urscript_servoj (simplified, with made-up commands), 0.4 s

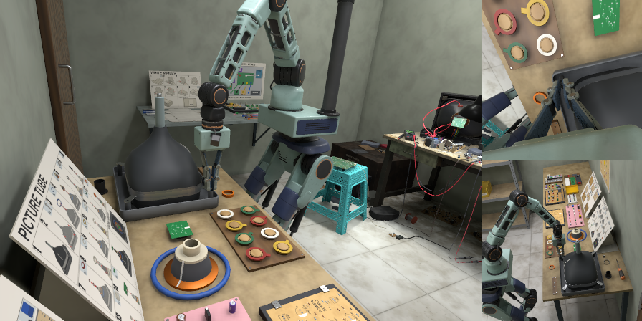R joints -37 44 -12 108 17 29 -76, 444 218 73, 0 0 -100, 100 -1 0, 9. Torso joints 361. Base. Camera 783 1049 480, -44 -83 -34, -89 45 6
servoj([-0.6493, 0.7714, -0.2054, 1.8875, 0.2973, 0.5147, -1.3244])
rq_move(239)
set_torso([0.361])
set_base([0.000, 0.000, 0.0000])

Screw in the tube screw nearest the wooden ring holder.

servoj([-0.8105, 0.8094, -0.4084, 1.8853, 0.5653, 0.5692, -0.6698])
rq_move(246)
set_base([0.000, 0.000, -0.0001])
